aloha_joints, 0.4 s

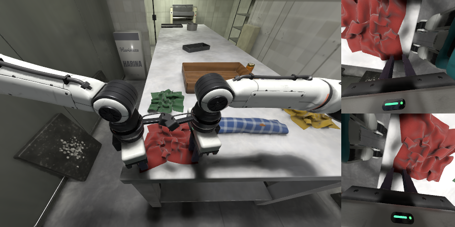R joints 91 31 -87 122 92 -92 -7, 340 -82 42, 0 0 -100, 99 14 0, 30. L joints 111 31 -107 129 101 -74 21, 312 94 42, 0 0 -100, -95 -31 0, 30. Torso joints 398. Base. Head 0 45. Camera 151 0 430, 71 0 -71, 0 -100 0
[1.939, 0.546, -1.866, 2.243, 1.762, -1.300, 0.374, 0.23, 1.587, 0.537, -1.525, 2.132, 1.609, -1.608, -0.117, 0.24, 0.398, 0.000, 0.000, 0.000, -0.001, 0.784]

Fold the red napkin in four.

[1.895, 0.536, -1.904, 2.246, 1.694, -1.269, 0.393, 0.23, 1.563, 0.525, -1.580, 2.124, 1.564, -1.571, -0.123, 0.24, 0.397, 0.000, 0.000, 0.000, -0.003, 0.783]
